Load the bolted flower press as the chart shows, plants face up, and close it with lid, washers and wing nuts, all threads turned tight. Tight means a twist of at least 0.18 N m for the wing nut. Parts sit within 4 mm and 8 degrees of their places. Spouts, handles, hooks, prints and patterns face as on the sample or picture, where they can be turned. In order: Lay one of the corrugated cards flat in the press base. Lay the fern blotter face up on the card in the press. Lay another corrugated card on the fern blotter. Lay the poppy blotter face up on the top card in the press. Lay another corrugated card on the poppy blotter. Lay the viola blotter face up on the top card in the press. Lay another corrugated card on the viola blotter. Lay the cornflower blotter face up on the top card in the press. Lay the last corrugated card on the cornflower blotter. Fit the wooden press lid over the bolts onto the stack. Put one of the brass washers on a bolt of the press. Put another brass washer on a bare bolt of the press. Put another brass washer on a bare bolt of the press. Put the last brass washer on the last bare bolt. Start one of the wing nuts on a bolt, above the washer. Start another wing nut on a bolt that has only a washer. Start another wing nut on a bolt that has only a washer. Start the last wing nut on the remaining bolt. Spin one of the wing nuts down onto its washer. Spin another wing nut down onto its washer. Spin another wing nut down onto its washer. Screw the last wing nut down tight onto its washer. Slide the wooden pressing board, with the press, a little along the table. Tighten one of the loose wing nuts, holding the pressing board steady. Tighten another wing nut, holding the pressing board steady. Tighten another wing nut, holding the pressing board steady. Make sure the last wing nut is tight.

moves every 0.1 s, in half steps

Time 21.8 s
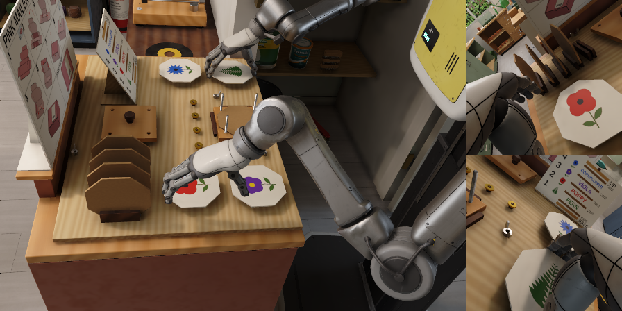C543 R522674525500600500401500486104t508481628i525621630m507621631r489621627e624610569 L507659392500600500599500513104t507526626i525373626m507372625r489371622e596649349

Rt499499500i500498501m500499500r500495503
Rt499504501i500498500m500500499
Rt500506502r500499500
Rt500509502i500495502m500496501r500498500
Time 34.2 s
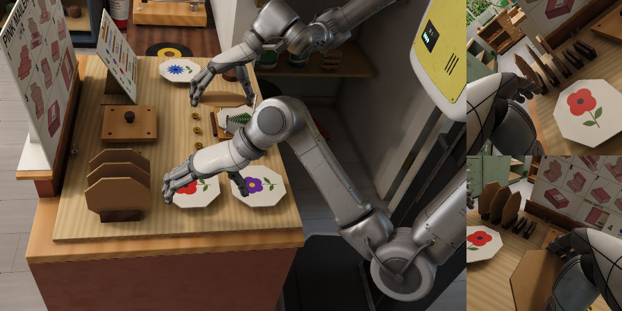C543 R516650458499598479401497487104t508483629i525621631m507618632r489619628e591635537 L507659392500600500599500513104t507526626i525373626m507372625r489371622e596649349

R581526550552498503500t498505501
R559534537540500501500t498505501
R529538520523500499500t498505501
R509530508t497505501
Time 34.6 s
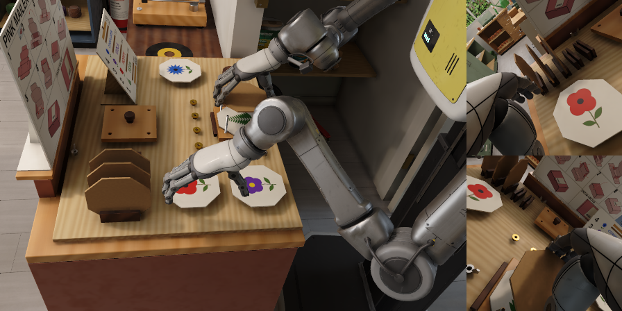C543 R528657467496600506401497487104t508483629i525621631m507618632r489619628e597635540 L507659392500600500599500513104t507526626i525373626m507372625r489371622e596649350

R503516503503498497500t497505501
Rt497505501
Rt497505501
Rt497505501
R502500499501502502500t497505501
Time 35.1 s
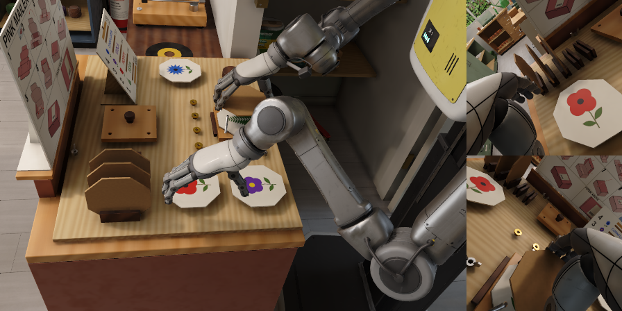C543 R528659467497600507401498486104t508482629i525620631m507618632r489619628e597636540 L507659392500600500599500513104t507526626i525373626m507372625r489371622e596649350

R502502499501502504500t497505501r501498501
R503506497499500506500t497505501
R503512497t497505501
R502518499t497505501r500497501
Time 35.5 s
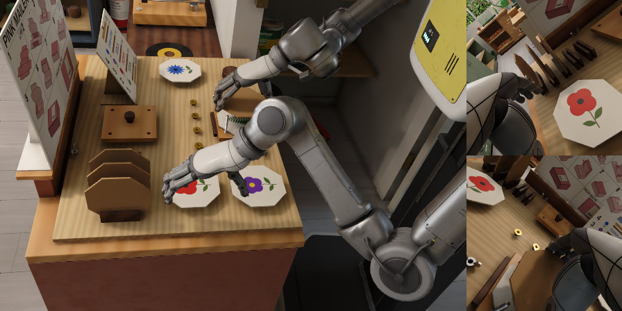C543 R528660467495600508401496486104t508482629i525620631m507618632r489619628e599636540 L507659392500600500599500513104t507526626i525373626m507372625r489371622e596649350

R500524500t497505501e505498503
R502530499t497505501
R502536499t497505501
R503534500t497505501
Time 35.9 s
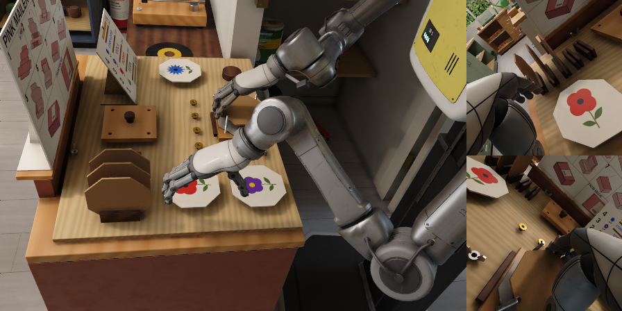C543 R528668467495600508401496486104t508482629i525620631m507618632r489619628e602637540 L507659392500600500599500513104t507526626i525373626m507372625r489371622e596649349

R503526500t497506501
R502514499t497506501
R502506499t497505501
Rt497505500
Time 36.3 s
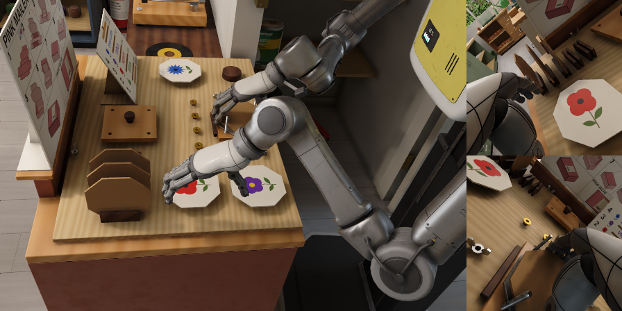C543 R528672467494600508401496486104t508482629i525620631m507618632r489619628e604637540 L507659392500600500599500513104t507526626i525373626m507372625r489371622e596649349

Rt497505501
Rt497505501
Rt498503500i500497501m500499500r500499500
Rt500501500i500501500m500501500r500501500
Rt500499500
Rt500499499i500500499m500501499r500501499
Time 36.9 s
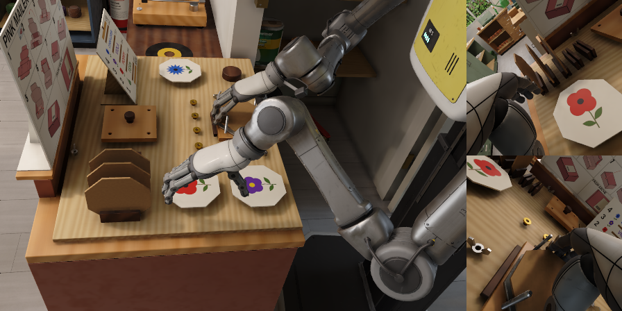C543 R528672467494600507401495486104t508482628i526623630m507619632r489620628e604637540 L507659392500600500599500513104t507526626i525373626m507372625r489371622e596649349

Rt500499499i500500499m500501499r500501499
Rt500499499i500501499m500502499
Rt499494498i500505496m500505496r500505497
Rt499493498i499506495m500508494r500508494
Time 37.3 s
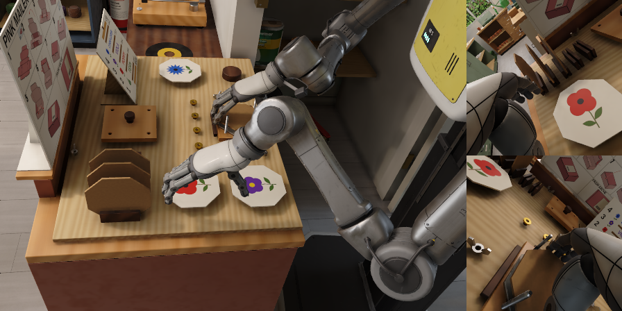C543 R528672467494600507401495486104t508480627i526623629m507620631r489621627e604637540 L507659392500600500599500513104t507526626i525373626m507372625r489371622e596649349

hold
Rt500498500i500502499
R502486499t500499500m500501500 L498498507
R503466500r499500500 L492500522
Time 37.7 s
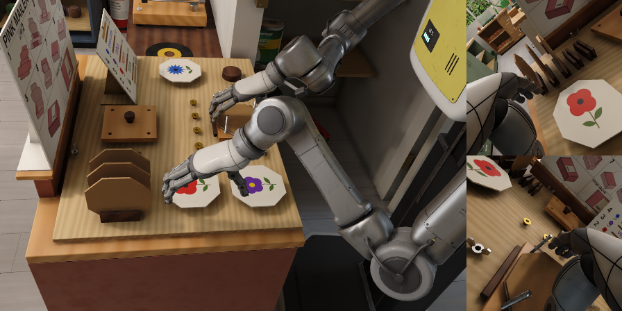C543 R528671467494600508401496486104t507475626i525628625m507628626r489629621e603637540 L507659392500600500599500513104t507526626i525373626m507372625r489371622e595649350

R486452496490500498500i500499500 L485502541e474494525
R457444489471500496500 L477502560e453486521
R433446482454498494500e466476518 L474508566e447482518
R421456480445498494500 L475516557e453480506
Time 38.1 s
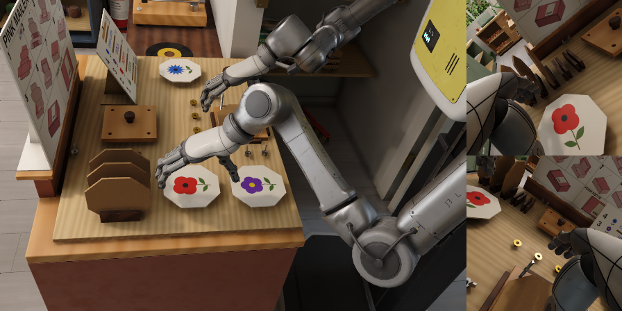C543 R520660464498599488401496486104t507474626i525627625m507628626r488629621e597634542 L502660404500600499599500513104t507526626i525373626m507372625r489371622e587646354

R417462478442500493500 L484522540e466482497
R418466477441500495500 L496522517e488492495
R418470477441500495500 L503516503503500500500e500500497
R418476477440500493500
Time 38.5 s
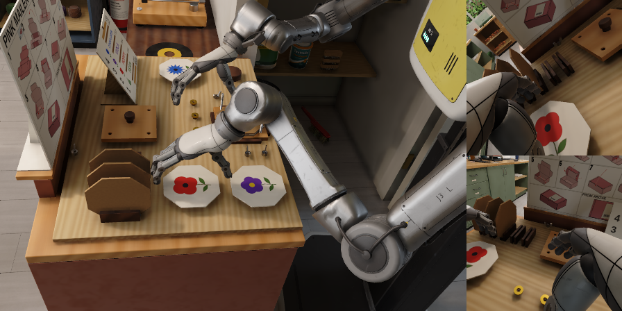C543 R502653457505585448401498486104t507474626i525627625m507628626r488629622e591631543 L499665409500600500599500513104t507526626i525373626m507372625r489371622e583644354

R416482477440502493500 L502500499
R416486477441502495500
R417490475441502495500
R416492474440502493500
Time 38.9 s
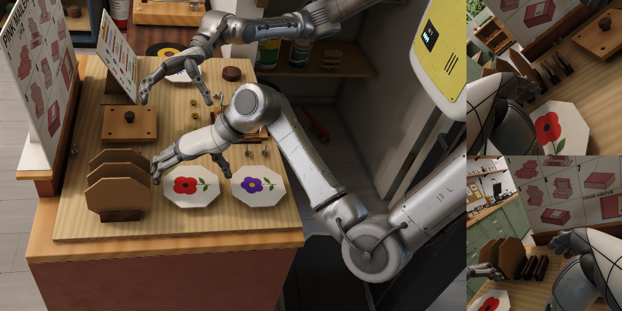C543 R484648450511554417401499486104t507474626i525627625m507628626r488629622e582629539 L499665409500600500599500513104t507526626i525373626m507372625r489371622e583645354

R420494476442502493500e441502445
R424496477448504494500e448516421
R440498477458504496500e456518419
R459496482472502497500e465512436
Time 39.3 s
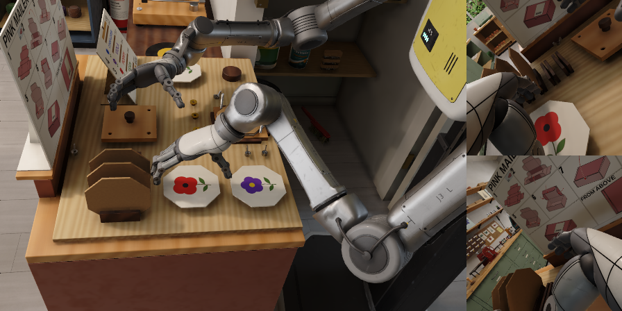C543 R468646444512518402401500487104t507474626i525627625m507628626r488629622e571631524 L499665409500600500599500513104t507526626i525373626m507372625r489371622e584644354

R480498491483500498500e478506458
R495498497
R502498499
hold
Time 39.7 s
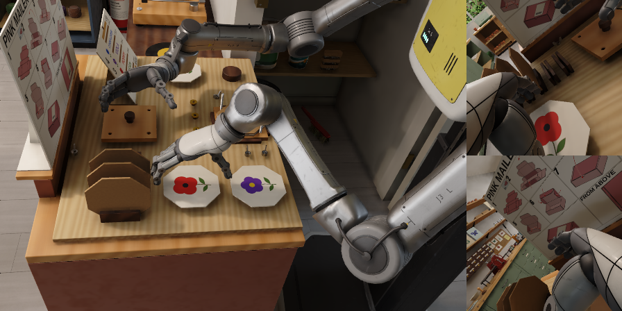C543 R465646443513510401401499487104t507474626i525627625m507628626r488629622e569632519 L499665409500600500599500513104t507526626i525373626m507372625r489371622e584645354

hold
hold
hold
R503498497 L503496497
hold
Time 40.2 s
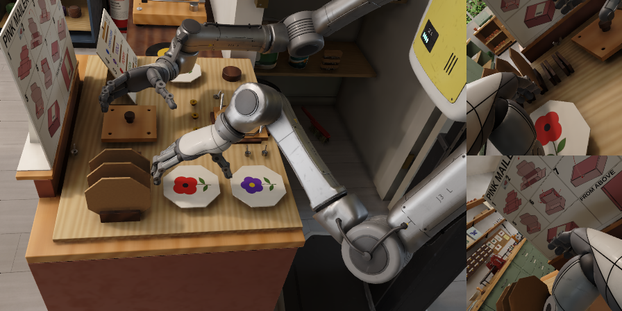C543 R465646443512511401401500487104t507474626i525627625m507628626r488629622e569632519 L499665409500600500599500513104t507526626i525373626m507372625r489371622e584645354

hold
R502498499
hold
L502500499
L502512499
L502522499
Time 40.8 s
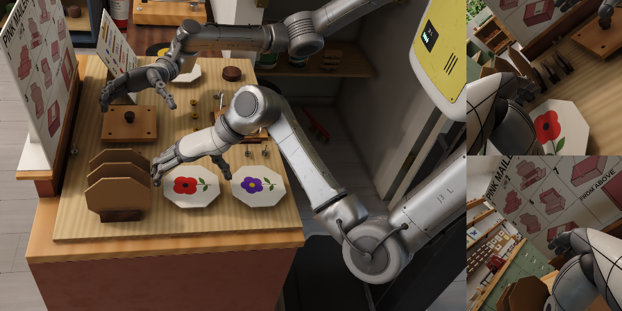C543 R465646443512511401401500487104t507474626i525627625m507628626r488629622e569632519 L499667409500600500599500513104t507526626i525373626m507372625r489371622e584645353

L502528499
L502530499
L502524499
L502518499
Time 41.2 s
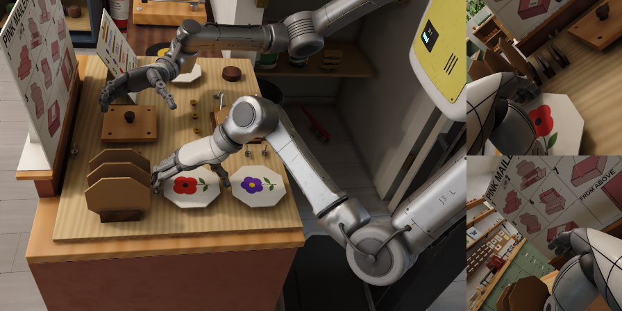C543 R465646443512511401401500487104t507474626i525627625m507628626r488629622e569632519 L499673409500600500599500513104t507526626i525373626m507372625r489371622e586646353

hold
hold
hold
Lt500497501i500504503m500503503r500503503
Lt501493502i500506504m500507505r500507505
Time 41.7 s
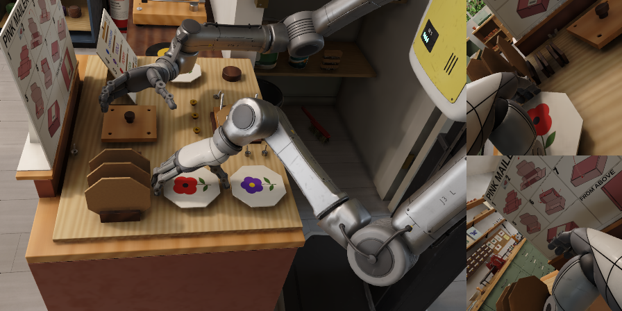C543 R465646443512511401401500487104t507474626i525627625m507628626r488629622e569632519 L499674409500600500599500513104t507524626i525375627m507373627r489373623e587646353

Lt501490504i500506504m500505504r500505504
Lt501496501i500506504m500506504r500506504
Lt500499500i500505503m500505503r500505503
Lt499501499i500503500m500501499r500506503
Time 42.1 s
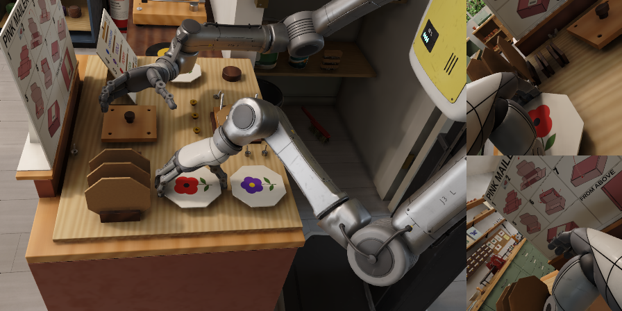C543 R465646443512511401401500487104t507474626i525627625m507628626r488629622e569632519 L499673409500600500599500513104t508520628i525380631m506381632r489381628e587646353

Lt499496501i500503500m500500498
L503500500t500495502i500501500m500499499r500502501
Lt500493502i500503501m500502501r500501500
Lt500495502i500504502
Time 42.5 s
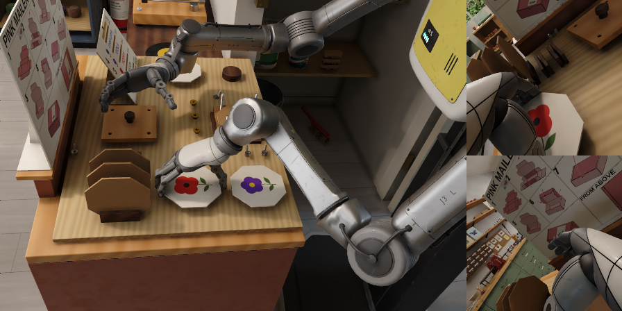C543 R465646443512511401401500487104t507474626i525627625m507628626r488629622e569632519 L499674409500600500599500513104t508517629i525380630m506381631r489381629e587646353

L502488499t499496501m500502501r500503501
L500468500t499496501r500503501
L506448511t499496501
L518434534t499496501e463482512
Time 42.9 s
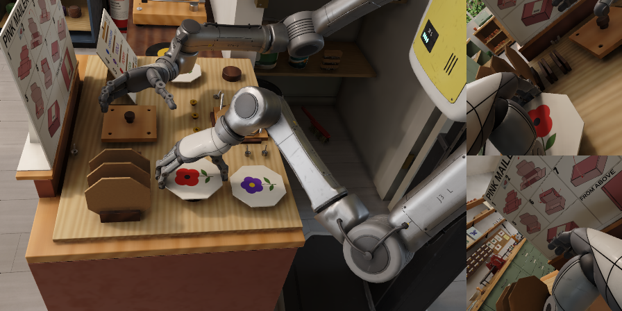C543 R465646443512511401401500487104t507474626i525627625m507628626r488629622e569632519 L500666411500600501599500513104t508517629i525380631m506381631r489381628e585645355

L530438558t499496501e452476514
L537452573t499496501e448474522
L543466584500500500500t499496501e462484542
L544472588t499496501e480494563
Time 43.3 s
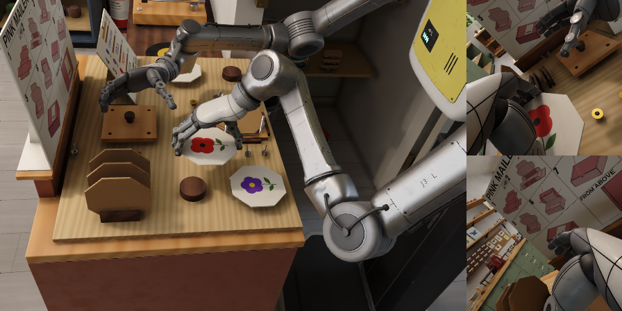C543 R465646443512511401401500487104t507474626i525627625m507628626r488629622e569632519 L506657425499600500599500513104t508517629i525380631m506381631r489381628e576641360

L546476589502500499500t499496501i499504502e492498575
L546478589t499496501e496496576
L544482588502500499500t499496501e500494575
L546488589503500500500t499496501e490486566
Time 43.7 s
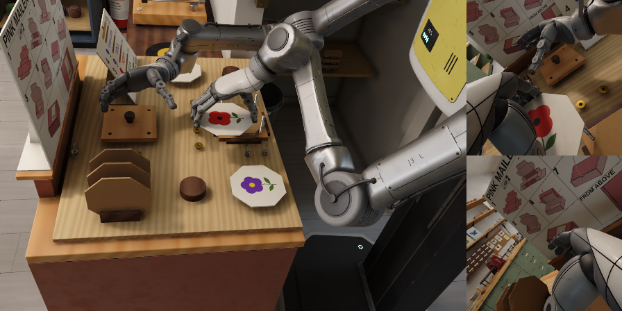C543 R465646443512511401401500487104t507474626i525627625m507628626r488629622e569632519 L516652448500600501599500514104t508517629i525379631m506381631r488381628e575640376

L547492591t499496501m500501500e468472550
L546494589t499496501e453460544
L542502582t499496501e454458541
L539516572503500497500t499496501i500504501e464462535
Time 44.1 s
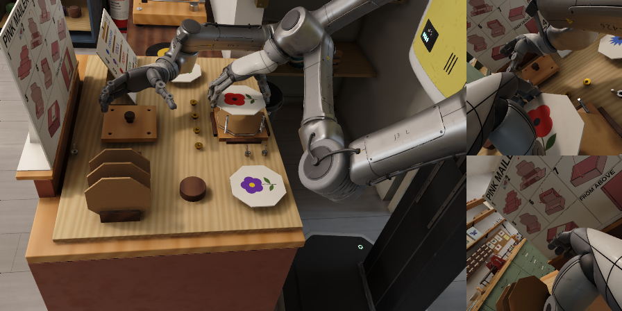C543 R465646443512511401401500487104t507474626i525627625m507628626r488629622e569632519 L525653467499600501599500514104t508517629i525379631m506381631r488381628e566633387

L529526551t499496501e472470523
L514528523t499496501e476478502
L505522503t499496501e481488493
R502498496 L502510499t499496501
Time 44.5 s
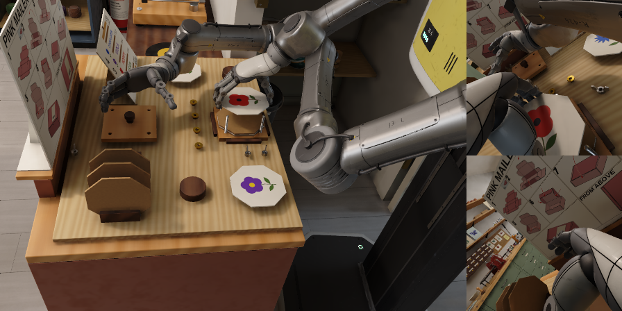C543 R465646443512511401401500487104t507474626i525627625m507628626r488629622e569632519 L528659473500600502599499514104t508517629i525380631m506381631r489381628e561628389

Lt499496501
Lt499495501r501503501
L503498497t499495501
Lt498496501
Lt498496501r500504501
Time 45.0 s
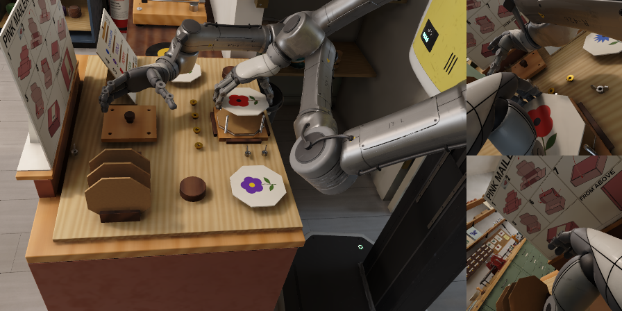C543 R465646443512511401401500487104t507474626i525627625m507628626r488629622e569632519 L528659473500600503599499514104t508517629i525380630m506381631r489381628e561628389

L502498496t498496501
Lt498496501
Lt498496501r500503501
Lt498495501
Lt498495501
L502498499501500502500t498495501
L500498497505500503500t498496501e492496491
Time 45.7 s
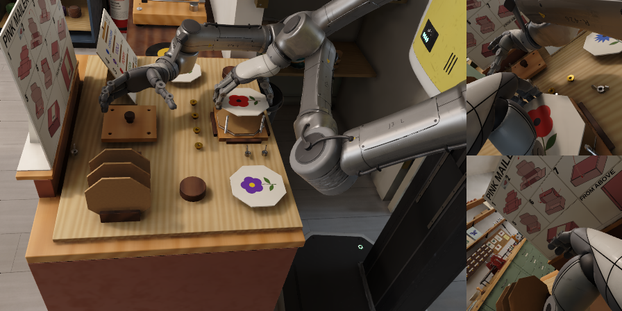C543 R465646443512511401401500487104t507474626i525627625m507628626r488629622e568632519 L528659472500600503599500514104t508517629i525380631m506381631r489381628e561629389

L500500497510500502500t498496501e489494483
L500506497t498496501e489492486
L500514497t498495501e490492491
L502522499t498495501e495498494
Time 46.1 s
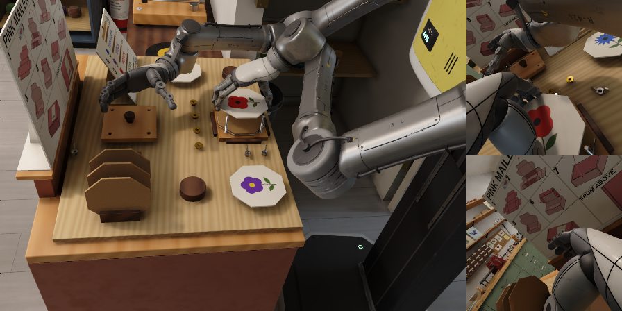C543 R465646443512511401401500487104t507474626i525627625m507628626r488629622e569632519 L527661472499600507599500514104t508517629i525380631m506381631r489381628e559627386

L502530499t498495501e502504496
L503536497t498496501e506508495
L503538497t498496501
L503534497t498496501
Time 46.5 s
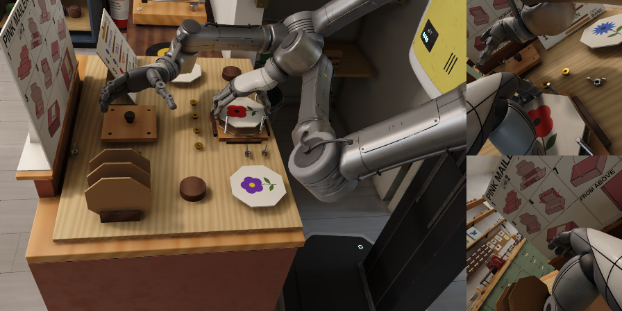C543 R465646443512511401401500487104t507474626i525627625m507628626r488629622e569632519 L527668473499600507599500514104t508517629i525380631m506381631r489381628e561629385

L502524499t498495501
L502512499t498495501
Lt498495501i500503501
Lt498496501m500502501
Lt498496501
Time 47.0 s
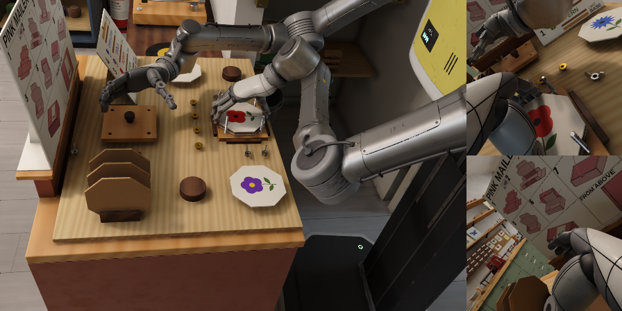C543 R465646443512511401401500487104t507474626i525627625m507628626r488629622e569632519 L527672473499600507599500514104t508517629i525380631m506380631r489381628e562630384

Lt498497501i500502501
Lt499499500i500501500m500501500r500501500
Lt500499500i500499500m500500499r500499500
Lt500500499i500499499m500499499r500499499
Lt500501499i500499499m500498499r500499499
Li500499499m500498499r500499499
Lt500503499i500497498m500497498r500497498
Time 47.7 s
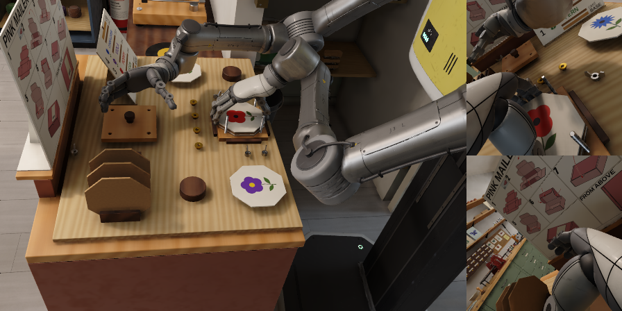C543 R465646443512511401401500487104t507474626i525627625m507628626r488629622e568632519 L527672473499600507599500514104t508519628i525378629m506378630r489379627e562630384

Lt499507498i500494496m500494496r500492495
Lt499506498r500493495
hold
L502494499
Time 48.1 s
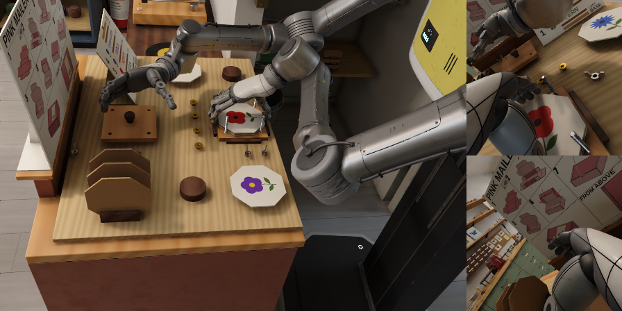C543 R465646443512511401401500487104t507474626i525627625m507628626r488629622e569632519 L527672473499600507599500514104t507525626i525373626m507373626r489372622e562630384

L503472497
R502498496 L504452489
R499502483 L509454454498500501500e486494465
R493508464 L512466414497500500500e488502429
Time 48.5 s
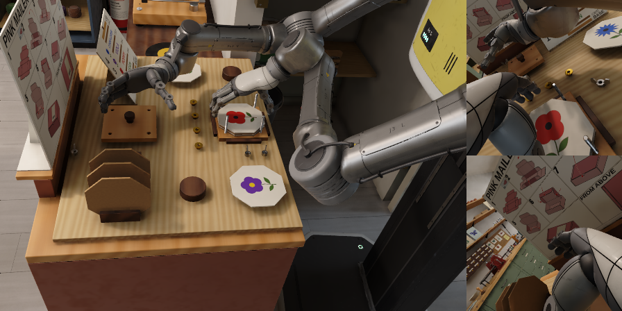C543 R465646442513510401401500487104t507474626i525627625m507628626r488629622e568632518 L528664469499600507599500514104t507525626i525372625m507373626r489371622e560629381

R487516438 L516480391496500498500e497508409
R483520420 L515490384494500499500e504508401
R482524416 L515494386494500499500e506504401
R483524418 L518496387494500499500e512502399
